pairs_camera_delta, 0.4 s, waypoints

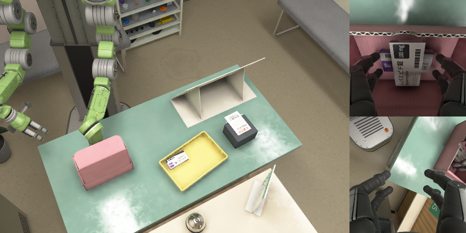R -603 75 1455, 39 49 78, 81 22 -54, 64, tips 18 -40 147, 18 40 147, -18 41 147, -18 -40 146. L -320 206 1491, 4 63 78, 89 -38 27, 108, tips 19 62 146, 18 -62 147, -18 -61 147, -18 62 147. Base. Camera 2266, 3 -53 -85

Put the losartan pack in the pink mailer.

R: position x=+0 y=+0 z=+0 grip=+1 thumb thumb_x=+0 thumb_y=+0 thumb_z=+0 index index_x=+0 index_y=+0 index_z=+0 middle middle_x=+0 middle_y=+0 middle_z=+0 ring ring_x=+0 ring_y=+0 ring_z=+1 | L: position x=-2 y=-22 z=-28 rotation rx=+0.1 ry=+0.0 rz=-0.1 grip=-1 thumb thumb_x=+0 thumb_y=+1 thumb_z=+0 index index_x=+0 index_y=+1 index_z=+0 middle middle_x=+0 middle_y=+0 middle_z=+0 ring ring_x=+0 ring_y=+0 ring_z=+0 | base forward=+0 left=+0 turn_left=+0.0
